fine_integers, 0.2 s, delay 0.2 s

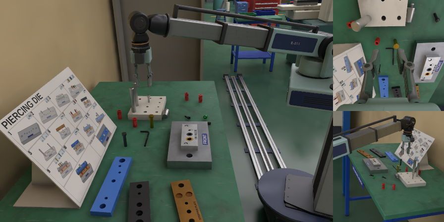R 671 521 181, 0 0 -100, -94 -34 0, 33. Base. Camera 175 1352 556, 39 -80 -46, -91 -42 -4
67128,52070,18052,25691,-18027,-17,3275,0,0,0

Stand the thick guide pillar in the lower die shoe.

74576,49606,18076,25693,-18027,-19,3578,1,1,0
